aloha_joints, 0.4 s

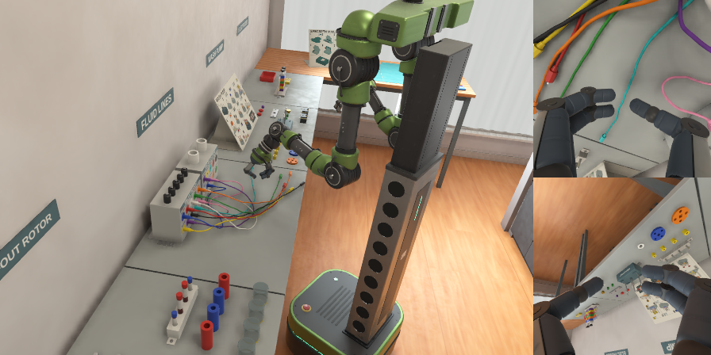R joints 16 -16 141 -30 -97 -95, 398 -339 1087, 47 6 -88, 17 97 16, 47, tips 0 -33 130, 12 32 131, -12 31 130. L joints -11 -11 109 -37 -80 -106, 444 215 916, 9 -4 -99, 49 87 2, 18, tips 0 18 130, 12 -17 130, -12 -16 130. Torso joints 758. Base. Camera -547 1418 1895, 52 -67 -53, -76 -65 7
[-0.190, -0.183, 1.901, -0.649, -1.401, -1.851, 0.14, 0.000, 0.018, 0.130, 0.012, -0.017, 0.130, -0.012, -0.016, 0.130, 0.272, -0.286, 2.468, -0.517, -1.690, -1.661, 0.37, 0.000, -0.033, 0.130, 0.012, 0.032, 0.131, -0.012, 0.031, 0.130, 0.758, 0.000, 0.000, 0.000]

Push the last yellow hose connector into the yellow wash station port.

[-0.429, -0.417, 2.049, -0.528, -1.118, -2.106, 0.14, 0.000, 0.018, 0.130, 0.012, -0.016, 0.130, -0.012, -0.017, 0.130, 0.271, -0.285, 2.467, -0.517, -1.690, -1.661, 0.38, 0.000, -0.033, 0.129, 0.012, 0.032, 0.131, -0.012, 0.032, 0.130, 0.758, 0.000, 0.000, 0.000]
